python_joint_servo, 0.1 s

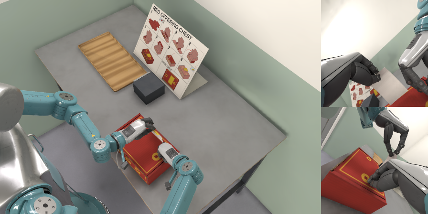R joints 59 49 -62 79 122 -59 -77, 515 -197 97, 5 34 -94, 13 93 34, 0, tips 14 47 122, 24 48 125, 4 49 124. L joints 61 -7 -85 91 -29 -96 82, 524 -116 201, 71 1 -71, -71 -1 -71, 0, tips 15 -40 124, 22 -51 125, 4 -51 125. Torso joints 294. Base. Camera 199 -578 1173, 36 44 -83, 77 -64 -1
right.servo_j([1.038, 0.864, -1.079, 1.379, 2.135, -1.025, -1.348])
right.gripper.move(0.000)
right.move_thumb(0.014, 0.047, 0.122)
right.move_index(0.024, 0.048, 0.125)
right.move_middle(0.004, 0.049, 0.124)
left.servo_j([1.067, -0.128, -1.482, 1.589, -0.514, -1.672, 1.424])
left.gripper.move(0.000)
left.move_thumb(0.015, -0.040, 0.124)
left.move_index(0.022, -0.051, 0.125)
left.move_middle(0.004, -0.051, 0.125)
torso.move(0.294)
base.move(0.000, 0.000, 0.000)

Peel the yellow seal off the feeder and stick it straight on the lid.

right.servo_j([1.038, 0.861, -1.080, 1.376, 2.134, -1.026, -1.349])
right.move_thumb(0.017, 0.062, 0.116)
right.move_index(0.020, 0.038, 0.120)
right.move_middle(0.005, 0.043, 0.121)
left.servo_j([1.083, -0.128, -1.475, 1.548, -0.498, -1.635, 1.438])
left.move_thumb(0.016, -0.050, 0.121)
left.move_index(0.021, -0.046, 0.123)
left.move_middle(0.005, -0.046, 0.122)
